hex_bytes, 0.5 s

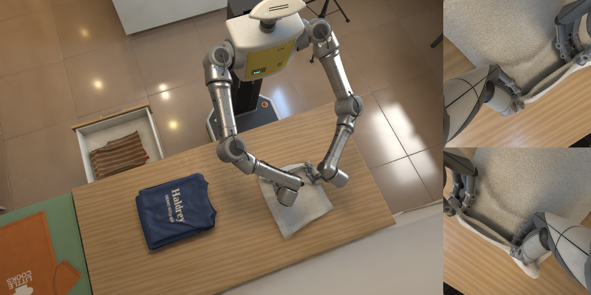R 293 1623 404, -21 47 86, 24 88 -42, 5, tips 17 39 134, 24 60 135, 6 61 135, -11 58 132. L 446 1624 463, -38 47 80, -7 -88 48, 5, tips 16 -37 134, 25 -58 135, 7 -59 135, -11 -54 132. Base. Camera 2459, 0 94 33, 100 0 0

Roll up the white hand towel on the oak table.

8067BC8706D97E47F2FFF7FE8148077FE7F47FA8017E97F88007EA8017F984D8709157E080CFFF800800800800800800800800800800800800800800800
